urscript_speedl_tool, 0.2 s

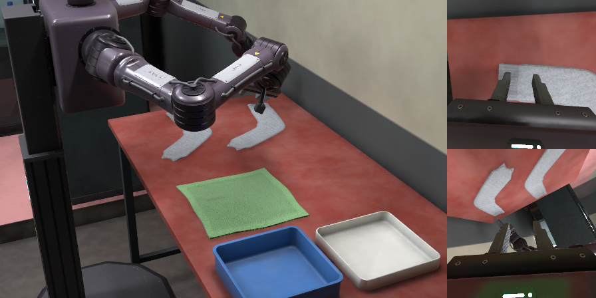R 69 654 1629, -28 59 76, -95 -30 -11, 40. L 139 832 2054, 38 92 9, 23 0 -97, 37. Base. Camera 1693, -1 46 89, 100 2 0

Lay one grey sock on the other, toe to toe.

speedl(in_tool([-0.030, -0.002, 0.276, -0.33, 0.37, -0.41]), a=5) # right
rq_move(163) # right
speedl(in_tool([0.000, 0.000, 0.000, 0.00, 0.00, 0.00]), a=5) # left
rq_move(169) # left
set_base([0.000, 0.000, 0.00])
